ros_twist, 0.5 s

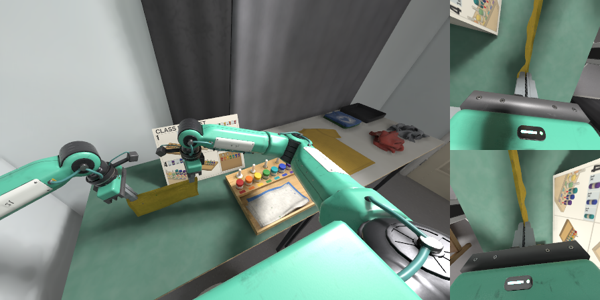R 517 -53 176, 1 13 -99, 100 0 1, 2. L 519 151 176, 1 -21 -98, -100 -1 -1, 2. Base. Camera 133 -32 643, 69 -29 -66, -39 -92 0

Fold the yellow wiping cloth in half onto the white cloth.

right_twist: {linear: {x: -0.069, y: -0.139, z: 0.000}, angular: {x: 0.00, y: 0.00, z: 0.00}}
right_gripper: {position: 0.000}
left_twist: {linear: {x: -0.071, y: -0.139, z: 0.000}, angular: {x: 0.00, y: 0.00, z: 0.00}}
left_gripper: {position: 0.001}
cmd_vel: {linear: {x: 0.000, y: 0.000}, angular: {z: 0.000}}
